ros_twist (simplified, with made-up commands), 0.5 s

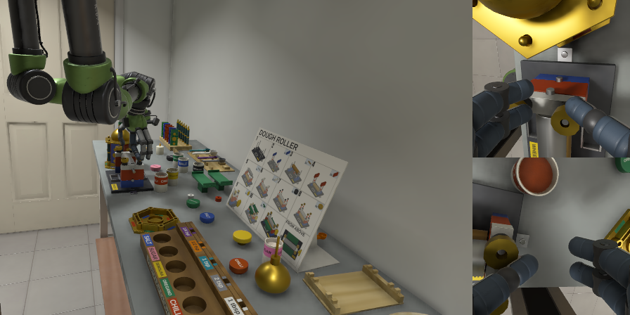R 375 88 134, 3 -34 -94, 6 -94 34, 25, tips 0 -19 144, 12 23 147, -12 22 146. L 424 300 126, -28 11 -95, 89 -35 -30, 26, tips 0 20 144, 12 -23 146, -12 -23 147. Base. Camera -111 -924 456, 65 71 -26, 75 -65 10

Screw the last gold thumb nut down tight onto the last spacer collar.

right_twist: {linear: {x: 0.084, y: 0.019, z: 0.001}, angular: {x: -0.01, y: 0.00, z: 0.23}}
right_gripper: {position: 0.033}
right_thumb: {thumb_x: 0.000, thumb_y: -0.008, thumb_z: 0.003}
right_index: {index_x: 0.000, index_y: 0.000, index_z: 0.000}
right_middle: {middle_x: 0.000, middle_y: 0.000, middle_z: 0.000}
left_twist: {linear: {x: 0.000, y: -0.013, z: -0.013}, angular: {x: -0.09, y: -0.49, z: 0.68}}
left_gripper: {position: 0.025}
left_thumb: {thumb_x: 0.000, thumb_y: -0.001, thumb_z: -0.001}
left_index: {index_x: 0.000, index_y: 0.013, index_z: 0.001}
left_middle: {middle_x: 0.000, middle_y: 0.014, middle_z: 0.000}
cmd_vel: {linear: {x: 0.000, y: 0.000}, angular: {z: 0.000}}
